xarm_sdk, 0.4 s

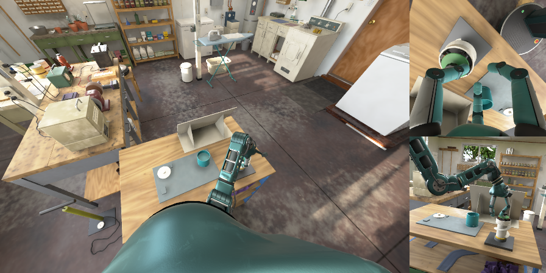R 419 -324 1023, 0 0 -100, -30 95 0, 42, tips 0 -27 151, 26 15 153, -26 15 152. Base. Camera 98 -21 1713, 61 -16 -78, -26 -97 0
arm.set_servo_cartesian([418.6, -323.9, 1023.4, 179.9, -0.2, -162.3])
arm.set_gripper_position(241)
arm.move_thumb(0.0, -27.4, 151.4)
arm.move_index(26.4, 15.3, 152.5)
arm.move_middle(-25.8, 14.9, 152.4)
base.move(0.0, 0.0, 0.0)

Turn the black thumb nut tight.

arm.set_servo_cartesian([452.0, -326.5, 1023.2, 179.9, -0.1, -161.7])
arm.set_gripper_position(244)
arm.move_thumb(0.0, -28.2, 152.1)
arm.move_index(26.3, 15.7, 152.5)
arm.move_middle(-26.5, 15.3, 152.3)
base.move(0.1, 0.0, 0.1)
